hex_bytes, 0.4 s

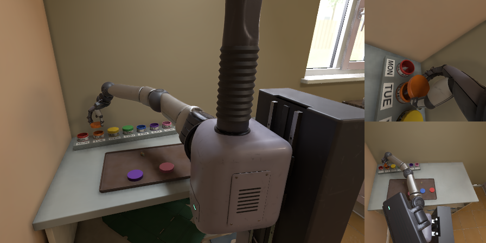R -428 361 946, 0 100 0, -92 0 39, 52, tips 13 7 104, 20 72 105, 5 71 105, -9 35 47. Base. Camera 461, 0 35 94, 100 0 0

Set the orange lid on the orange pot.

7EE7E99668438497FE8A1800800800800800800800800800800800800800800800
